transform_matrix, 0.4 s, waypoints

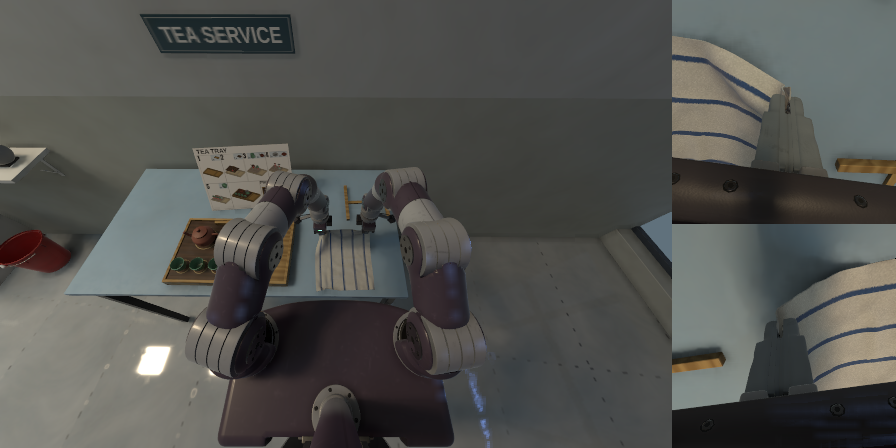R 517 -126 85, 9 0 -100, -100 0 -9, 2. L 512 62 83, 8 0 -100, 100 -1 8, 2. Base. Head 0 57. Camera 14 0 916, 54 0 -84, 0 -100 0
right matrix: 0.004 -0.996 0.087 0.517 -1.000 -0.003 0.004 -0.126 -0.003 -0.087 -0.996 0.085; gripper: 0.002
left matrix: 0.005 0.997 0.076 0.512 1.000 -0.006 0.003 0.062 0.003 0.076 -0.997 0.083; gripper: 0.002
base: 0.000 0.000 0.000
head: 0.001 0.996

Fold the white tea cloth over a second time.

right matrix: 0.004 -0.988 0.155 0.592 -1.000 -0.003 0.004 -0.126 -0.004 -0.155 -0.988 0.072
left matrix: 0.000 0.989 0.145 0.588 1.000 -0.001 0.004 0.062 0.004 0.145 -0.989 0.068; gripper: 0.000
